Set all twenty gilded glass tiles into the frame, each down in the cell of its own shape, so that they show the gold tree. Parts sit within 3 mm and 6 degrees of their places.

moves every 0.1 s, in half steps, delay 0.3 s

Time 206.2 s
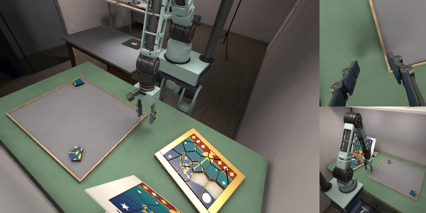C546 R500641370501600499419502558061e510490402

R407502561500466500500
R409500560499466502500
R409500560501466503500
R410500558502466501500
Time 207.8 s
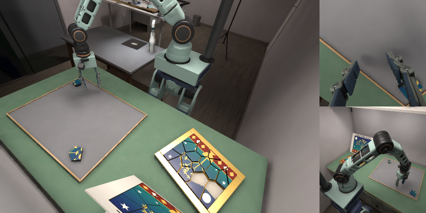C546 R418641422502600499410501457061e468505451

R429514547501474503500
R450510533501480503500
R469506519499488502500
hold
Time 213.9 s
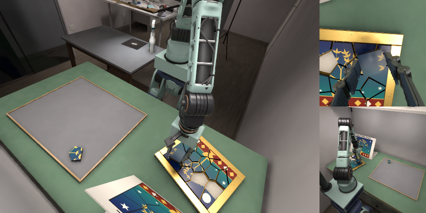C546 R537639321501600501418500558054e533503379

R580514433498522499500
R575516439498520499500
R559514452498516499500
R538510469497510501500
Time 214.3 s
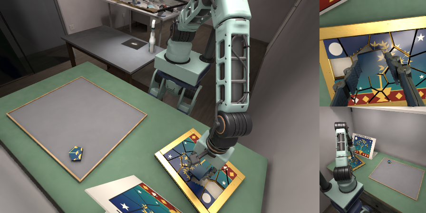C546 R556640306501600501430500571054e545513371

R518504484
R506500496498502499500
hold
hold
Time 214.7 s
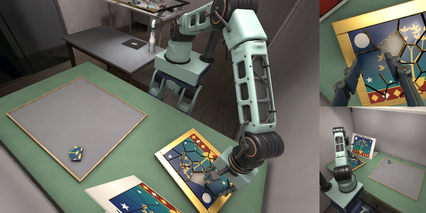C546 R569644296501600501439500579054e553524366

hold
R501502498
R503506499
R503510499
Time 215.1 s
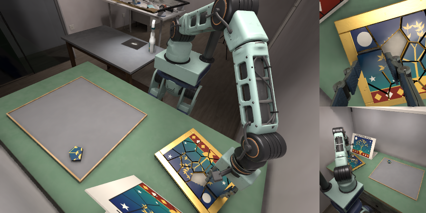C546 R569644295501600500440501580054e554524366

R500510500
R500510500
R500510500
R500510500
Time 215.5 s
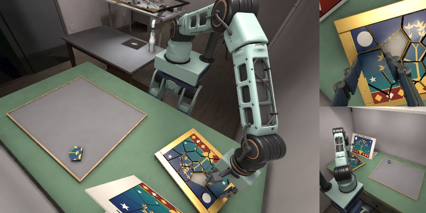C546 R570645295501600500440500580054e554525366

R500512500
hold
hold
hold
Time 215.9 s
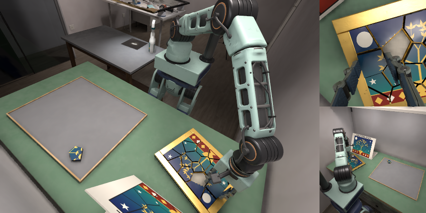C546 R570647295501600500440500580054e554526365

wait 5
R500500500500500500514
R500500500500500500506
hold
hold
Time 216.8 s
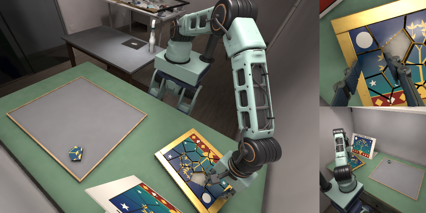C546 R570648295501600500440501580054e554527365

hold
R500494500
R497488501500498500500
R489480504500494500500
R474476508500488500505
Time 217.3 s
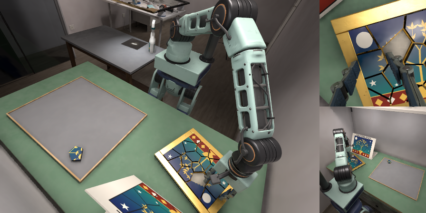C546 R570648295501600500440501580060e554527365

R449476517500476500500
R426480524500466500500
R410488530502458501500
R401494530502452501500
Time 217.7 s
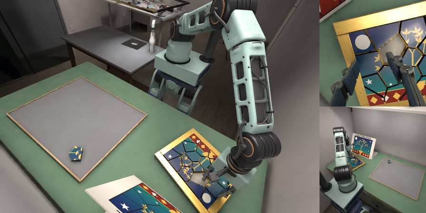C546 R566644296501600500434501575064e552523366

R397500530502452501500
R399500529500452500500
R397500530502452501500
R397500530502452501500
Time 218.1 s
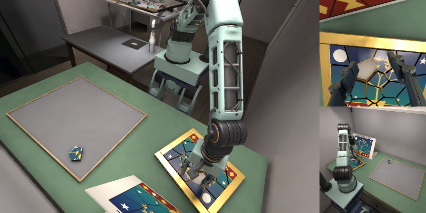C546 R548641302501600500415501553066e540516369

R396500528502452501500
R396500526500452500500
R395502525500450500500
R395502525500452500500
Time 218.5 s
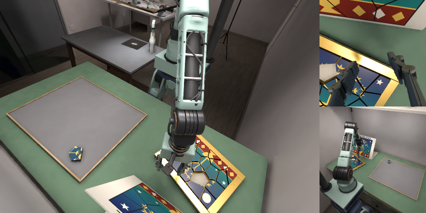C546 R524641309501600500401501515066e524512373

R395502525502452501500
R395500523502452501500
R399500520500452500500
R397500520499452502500
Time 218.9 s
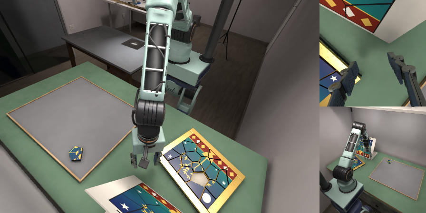C546 R504641313501600499401501483066e508512378

R392500522499450502500
R395500519500452500500
R393502518500452500500
R399504516500452500500
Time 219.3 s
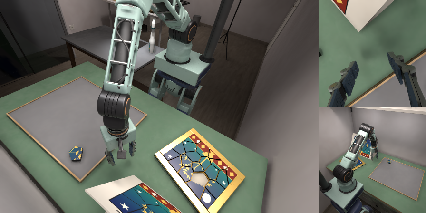C546 R478642318501600499417500445066e493514384

R397506515499452502500
R397510515499452502500
R402514513499454502500
R414516510500460500500
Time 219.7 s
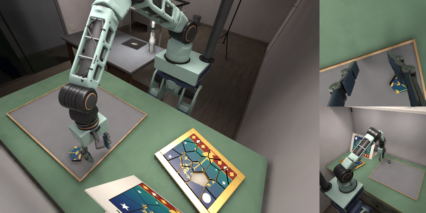C546 R455642322501600499442500418066e480521390

R438512507502472501500
R463508505501484503500
R484502502498492504500
R496500500
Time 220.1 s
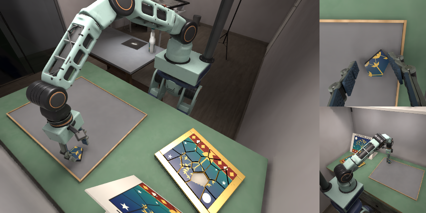C546 R435645324502600499471500404066e470532394

R501500498500500500500
R501500498
hold
R500502500
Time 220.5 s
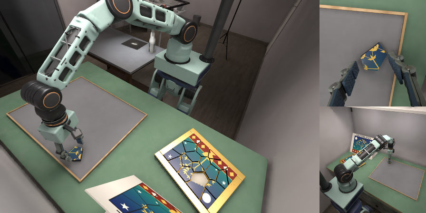C546 R432645325501600499476499403065e469535394

R499508497
R498516495
R500518496
R499514497
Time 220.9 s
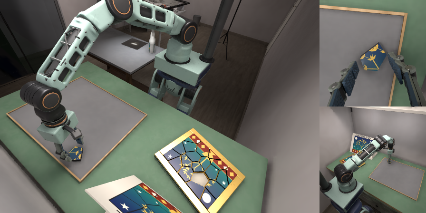C546 R432646325501600499476499403066e469536394

R500510500
hold
hold
R500500500500500500487
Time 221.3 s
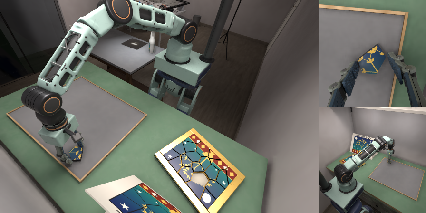C546 R431649324501600499476499403066e468538393

hold
hold
hold
hold
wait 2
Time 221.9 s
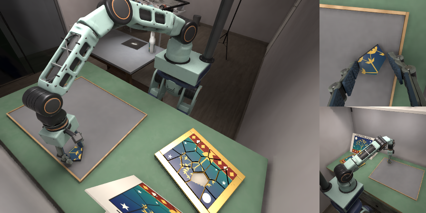C546 R432649324501600499476499403063e468539393

R500494500
R500484500
R505472498500502500500
R517464497500508500500
R541460492500520500500
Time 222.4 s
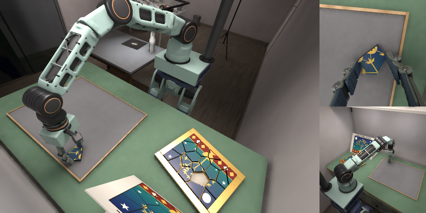C546 R432649324501600499476499403058e468539393

R566468490500530500500e524450500
R587478486500542500500
R599490485501548498500
R608496483501550498500
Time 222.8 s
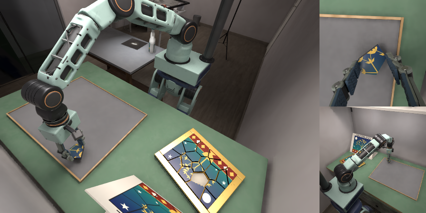C546 R436642323501600499469499405058e471532393

R608498483501550498500
R606498484501552498500
R607500482501552498500
R608500483500552500500
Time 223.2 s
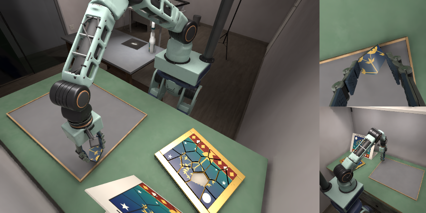C546 R457639320501600499439500421058e480521390

R608498483500552500500
R604498483501550498500
R607500482501550498500
R607500482500550500500
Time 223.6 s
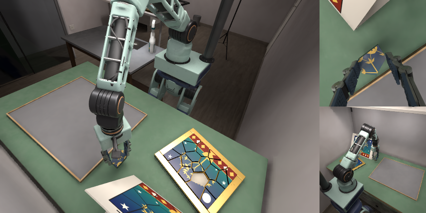C546 R480639317501600499413500451058e493514384

R608498483500552500500
R608498485501550498500
R606500484501550498500
R607500482500552500500
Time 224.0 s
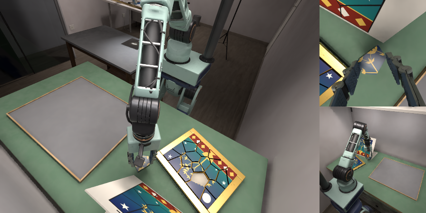C546 R503639313501600499401501486058e508511379

R609502481500552500500
R607506482500550500500
R604510483500550500500
R599514485498546499500
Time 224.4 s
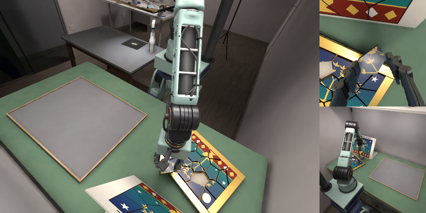C546 R527639310501600500403501525058e524510374

R589516487498542499500
R563512491498530499500
R537508495498518499500
R517502497
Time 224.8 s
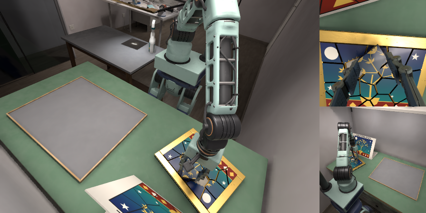C546 R549642306501600500419501559058e540513371

R503498499500502500500
hold
R500500500
hold
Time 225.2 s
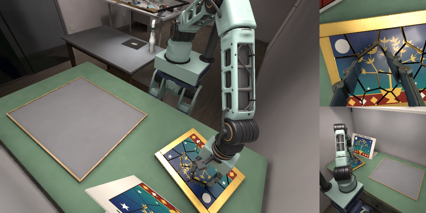C546 R559644305501600500429501571058e547515370

R498504499
R496508498
R498510499
R500510500
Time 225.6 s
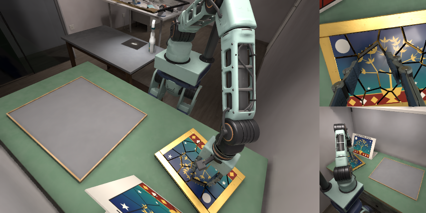C546 R559644305501600500429501571058e547515370

R500508500
R500508500
R500508500
R500508500
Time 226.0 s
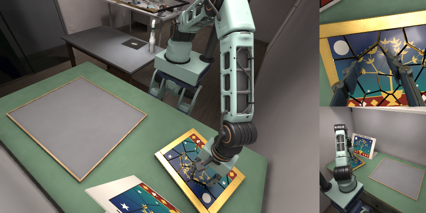C546 R558646305501600500429501571058e547517369

hold
R500500500
hold
hold
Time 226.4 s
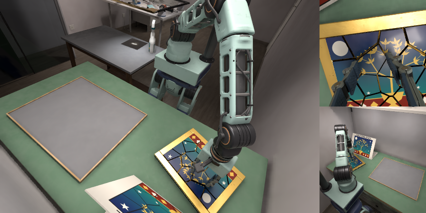C546 R558647305501600500429501571058e547518369

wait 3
R500500500500500500514
R500500500500502500505
hold
hold
R500498500
R500492500
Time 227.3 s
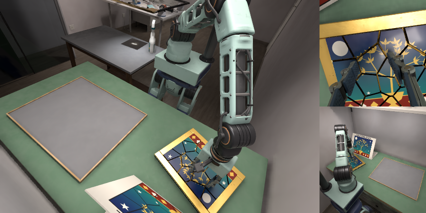C546 R558647305501600500430501571063e547518369

R502482501500500500540
R505468504500500500540
R507454510500500500540
R515440520500500500540
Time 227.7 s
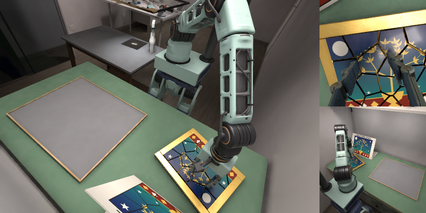C546 R558646305501600500430501571063e547517369

R523432528501500498540
R528428535503500499537
R531428538502500501500
R533428539
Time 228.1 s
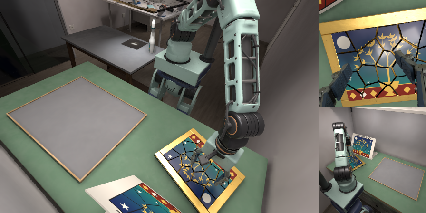C546 R560637307501600500430501571101e548510374

R530428540
R530428540
R531432538
R530438535
